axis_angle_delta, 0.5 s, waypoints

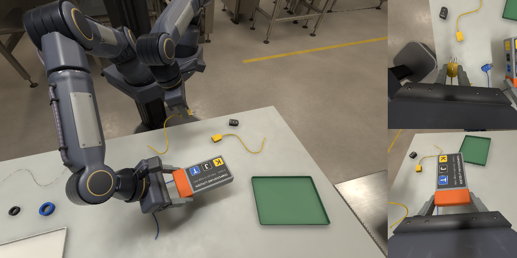R 555 -432 95, 35 63 -70, 87 -49 0, 79. L 418 -250 137, 18 18 -97, 69 -73 -1, 24. Camera 705 -552 575, -40 47 -79, 78 63 -2

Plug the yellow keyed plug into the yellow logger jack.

right position: -2.0 6.5 5.7; rotation: 0.34 -0.03 -0.94 2.6; gripper: 6.9
left position: 3.0 4.7 3.4; rotation: -0.01 0.01 -1.00 32.6; gripper: 0.1
